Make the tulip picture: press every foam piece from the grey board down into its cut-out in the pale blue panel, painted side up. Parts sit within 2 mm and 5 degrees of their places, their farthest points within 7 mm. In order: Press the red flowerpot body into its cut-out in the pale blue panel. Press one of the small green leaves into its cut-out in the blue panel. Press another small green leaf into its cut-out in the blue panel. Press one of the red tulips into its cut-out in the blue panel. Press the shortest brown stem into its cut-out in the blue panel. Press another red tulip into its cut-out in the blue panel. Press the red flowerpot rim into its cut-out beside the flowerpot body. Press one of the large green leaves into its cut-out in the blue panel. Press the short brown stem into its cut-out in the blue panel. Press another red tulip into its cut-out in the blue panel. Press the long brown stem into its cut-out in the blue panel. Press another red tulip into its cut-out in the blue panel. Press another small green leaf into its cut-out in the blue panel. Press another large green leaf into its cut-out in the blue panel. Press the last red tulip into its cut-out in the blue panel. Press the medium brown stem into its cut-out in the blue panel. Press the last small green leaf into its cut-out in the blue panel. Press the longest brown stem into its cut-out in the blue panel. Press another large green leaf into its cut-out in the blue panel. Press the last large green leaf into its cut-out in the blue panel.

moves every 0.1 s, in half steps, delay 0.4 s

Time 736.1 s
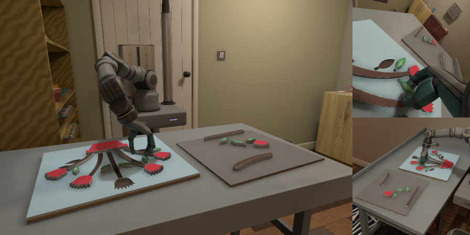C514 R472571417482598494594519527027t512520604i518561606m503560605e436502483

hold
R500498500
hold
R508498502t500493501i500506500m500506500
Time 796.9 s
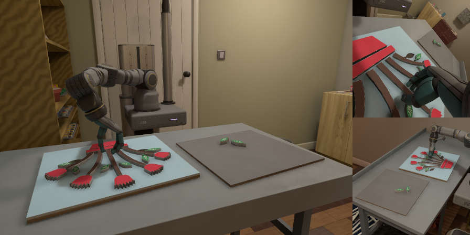C514 R448569414478597490590524538018t513524604i517555605m504555605e430514483

R563498521503492496500
R590498529503488495500
R615498538504484493500
R630496543504482493500e506496499
R639496547504482493500
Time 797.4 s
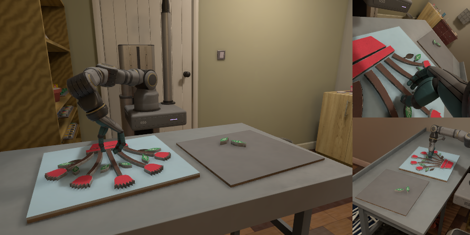C514 R450569414479597490589523539032t513517604i517562605m504562605e429513484

R643496548506482493500
R643496550506482493500
R643496550506482491500
R643496550506482491500e545506479
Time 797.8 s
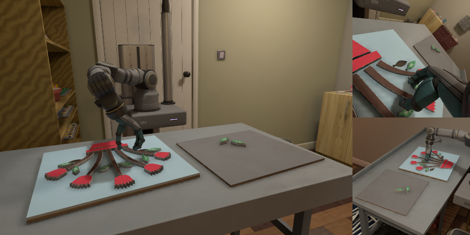C514 R468568420483598490586520546038t512514604i517565605m504565605e430512483

R643498548506482491500
R643498548506482493500
R641498548506482493500
R641496548506482493500
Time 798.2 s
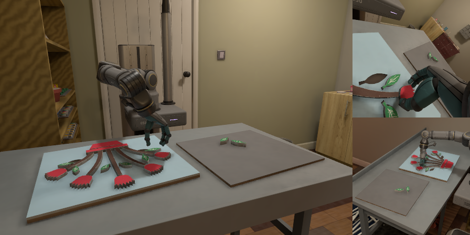C514 R490568428487599492582515555038t512514604i517565605m504565605e436511480

R641496548506482493500e588514479
R641496548506482493500e598518482
R643498548506482493500e607518487
R643502548506482493500e613522495
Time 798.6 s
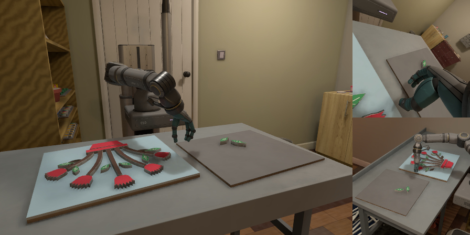C514 R513568435491599494577511563038t512514604i517565605m504565605e448512476

R641508548506482493500
R634518544506482493500
R620526541505484495500
R595530532505486495500
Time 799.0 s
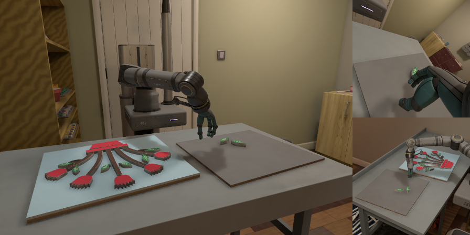C514 R535567443495600496570506571038t512514604i517565605m504565605e464515474

R568528524503490496500
R538520514
hold
R506504501
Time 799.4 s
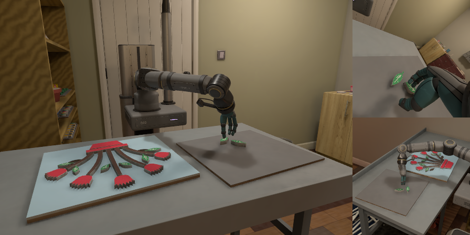C514 R556570449498600499563502577038t512514604i517565605m504565605e483519476

hold
R500500500
hold
hold
